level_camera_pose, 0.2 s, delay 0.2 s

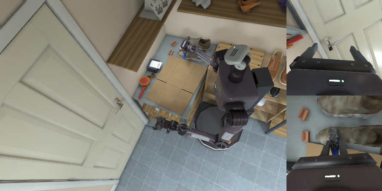R 99 1451 1144, 7 91 41, 95 7 -31, 28. L -268 1397 424, -93 25 28, -37 -50 -78, 110. Base. Camera 2394, -21 88 43, 97 23 0
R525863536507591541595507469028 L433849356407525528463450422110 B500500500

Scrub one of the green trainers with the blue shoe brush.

R522867537507591541595507469018
